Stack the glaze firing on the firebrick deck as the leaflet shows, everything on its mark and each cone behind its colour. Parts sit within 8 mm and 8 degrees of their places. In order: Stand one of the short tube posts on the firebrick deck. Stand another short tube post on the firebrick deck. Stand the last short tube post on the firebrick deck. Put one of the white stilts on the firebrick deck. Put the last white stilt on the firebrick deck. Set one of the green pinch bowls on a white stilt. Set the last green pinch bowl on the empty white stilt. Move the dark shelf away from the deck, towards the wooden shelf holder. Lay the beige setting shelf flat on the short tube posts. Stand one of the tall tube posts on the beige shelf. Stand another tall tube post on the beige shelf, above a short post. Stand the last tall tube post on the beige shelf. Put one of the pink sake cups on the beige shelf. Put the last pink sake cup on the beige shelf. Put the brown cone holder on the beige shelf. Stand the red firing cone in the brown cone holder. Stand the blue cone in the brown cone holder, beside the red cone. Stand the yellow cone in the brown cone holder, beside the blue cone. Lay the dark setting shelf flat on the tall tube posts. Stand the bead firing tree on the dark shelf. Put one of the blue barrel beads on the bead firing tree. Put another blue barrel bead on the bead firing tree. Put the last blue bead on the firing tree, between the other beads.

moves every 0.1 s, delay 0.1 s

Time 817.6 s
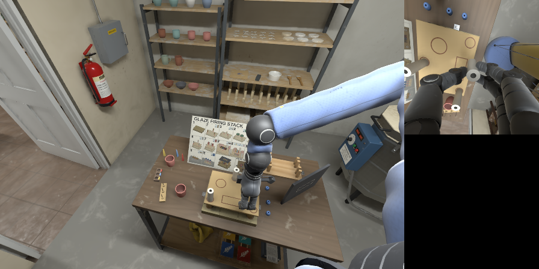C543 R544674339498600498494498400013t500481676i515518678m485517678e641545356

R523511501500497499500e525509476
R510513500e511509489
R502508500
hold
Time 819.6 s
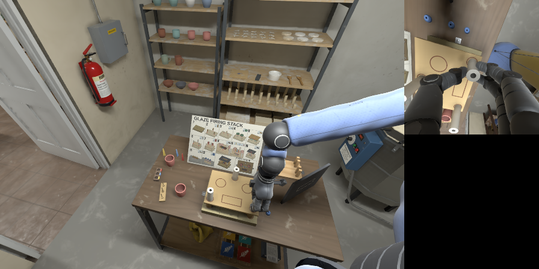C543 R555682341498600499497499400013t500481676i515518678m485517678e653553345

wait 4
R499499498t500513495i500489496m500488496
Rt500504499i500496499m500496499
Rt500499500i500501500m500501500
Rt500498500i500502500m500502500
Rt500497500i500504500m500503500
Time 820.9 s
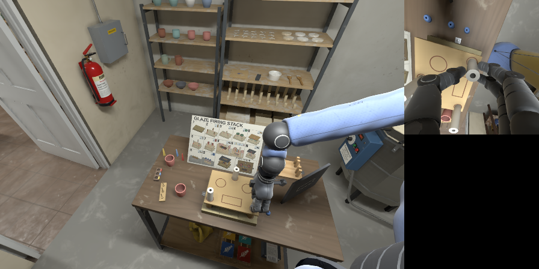C543 R555682340498600499497499400024t500475676i515523678m485522678e653553345

Rm500501500
hold
hold
R500488499t500491500i500509500m500508500
R498478499t500483500i500517500m500517500
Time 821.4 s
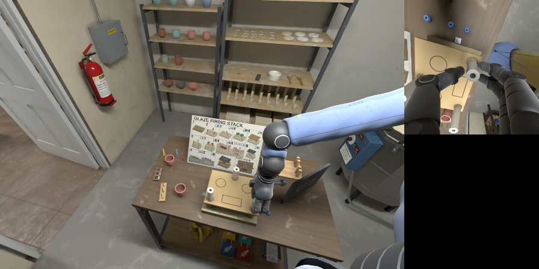C543 R555681340498600499497498400030t500473677i515525678m485526678e653553345

R488473501
R476475504
R460485510e464487534
R450497512500500499500
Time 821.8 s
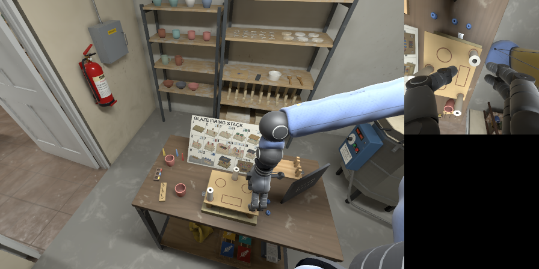C543 R548671342498600499497499400062t500457677i515542678m485542678e649548348

R445503513
R446505511501501500500
R448505510e450502531
R448506509e448502528
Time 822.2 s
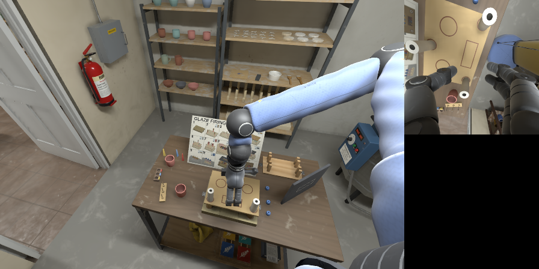C543 R526674348499600499496499400063t500456677i515542678m485542678e625547367

R447507508e447507525
R447510508e448510522
R450513510
R451517513
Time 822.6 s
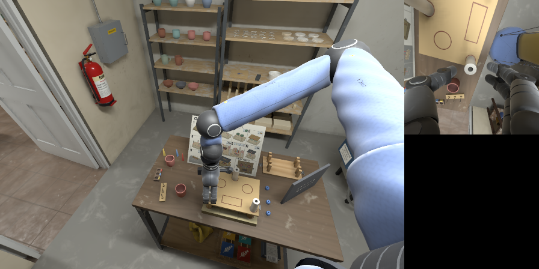C543 R504679352500600499496499400063t500456677i515542678m485543678e600550379

R455519519
R458519524
R460520528501500500500e465514507
R462521527e466512506
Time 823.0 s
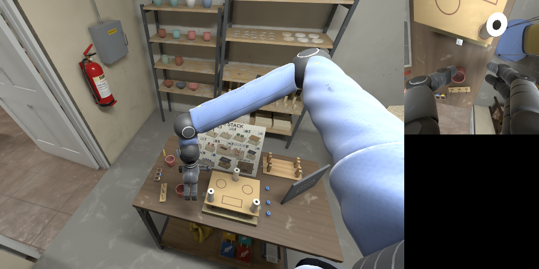C543 R485688362500600499497499400063t500456677i515542678m485543678e581556385

R466522525501499500500
R474521520
R483520512
R491518505
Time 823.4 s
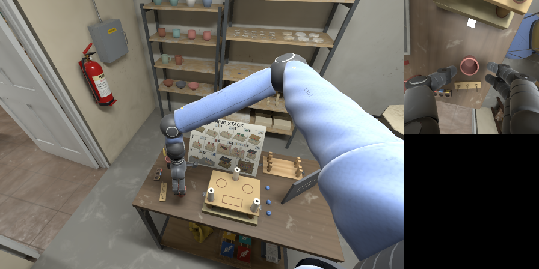C543 R472696372501600499497499400063t500456677i515542678m485543678e566561386

R497510502
hold
hold
R500499498
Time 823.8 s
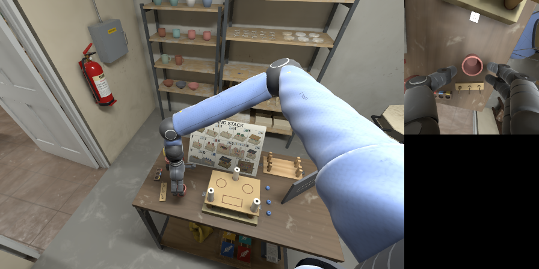C543 R471700373500600500498500400063t500456677i515542678m485543678e563565386

hold
hold
R500505499
R500512499
R500517499
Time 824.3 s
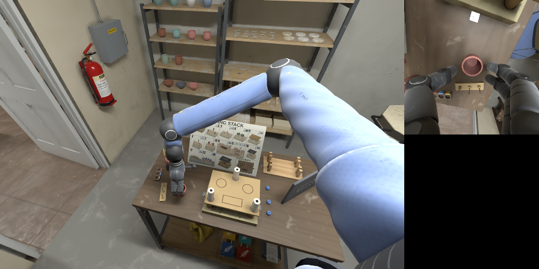C543 R471701374500600500497500400063t500456677i515542678m485543678e564565386

R499518500500500501500
R499518499e499510499
R500516499e497509499
R499510499e499508499
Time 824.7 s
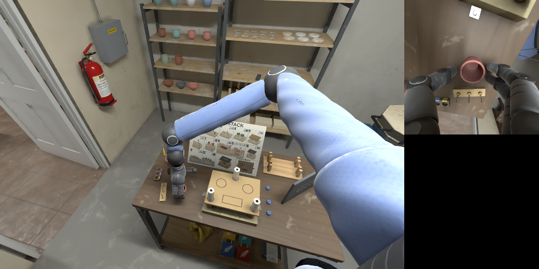C543 R471709373500600500497500400063t500456677i515542678m485543678e563570386

R499507499e500507499
R499503499e500505499
hold
hold
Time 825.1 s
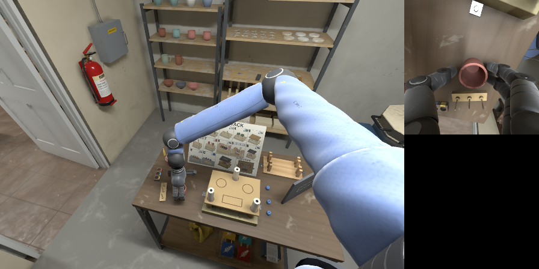C543 R471713374500600500498500400063t500456677i515542678m485543678e562573385

hold
Rt500505500i500495500m500495500
hold
Rt500505500i500495500m500495500
Rt500505500i500495500m500495500
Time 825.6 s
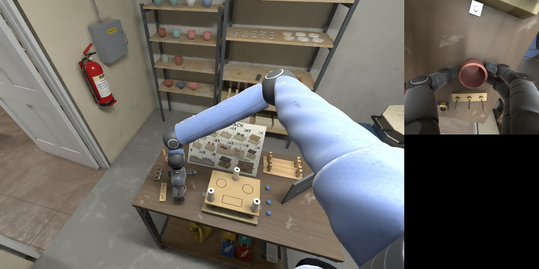C543 R471713374500600500497500400057t500459677i515539678m485540678e562573385

Rt500505500i500495500m500495500
Rt500505500i500495500m500495500
Rt500505500i500495500m500494500
Rt500505500i500499500m500494500
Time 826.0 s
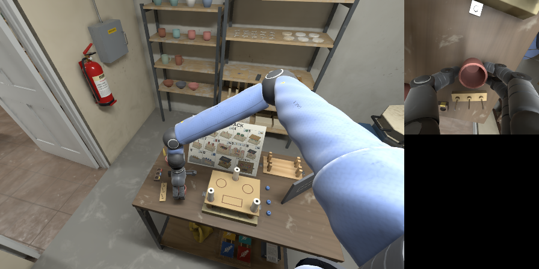C543 R471713374499600500497500400047t500465677i515534678m485534678e562573385

Rt500503499i500498499m500497499
Rt500510497i500492498m500492498
Rt500518494i500486496m500487496
Rt500520493i500484496m500485495
Rt500520494i500484496m500484496
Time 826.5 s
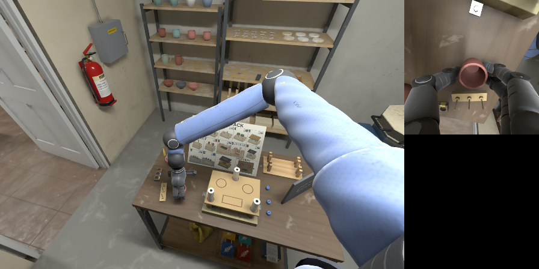C543 R471713374500600500497500400042t500468676i515533678m485532678e562573385

hold
hold
hold
R500492499
R501485499
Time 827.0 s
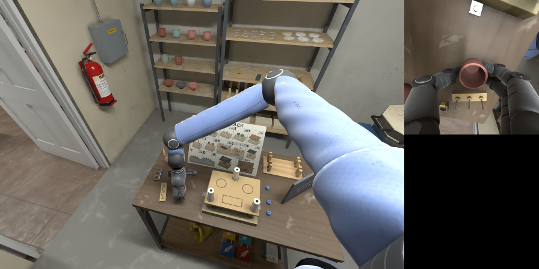C543 R471713374500600500497500400042t500468676i515532678m485532678e562573385

R506476499
R513470500
R525466502
R534467502e537474497
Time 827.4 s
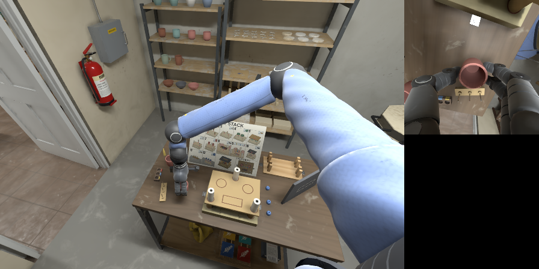C543 R475703374499600500498500400042t500468676i515532678m485532678e567567386

R541468503
R542470503
R543472502499500499500
R544474501
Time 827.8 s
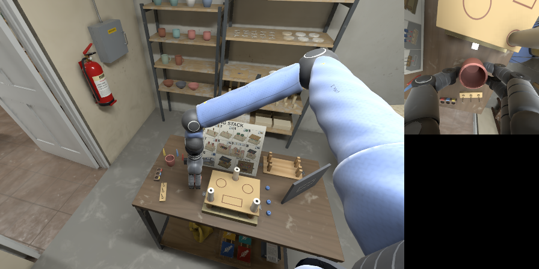C543 R493690375499600500497500400041t500468676i515532678m485532678e585556383

R547478499e548482484
R546482496
R543489495
R537497494
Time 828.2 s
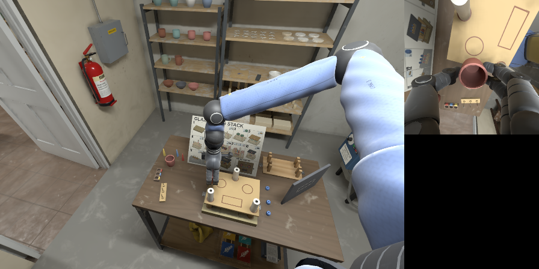C543 R512682375499600500497500400041t500468676i515532678m485532678e606549377

R523506497
R509512498
R501509499
hold
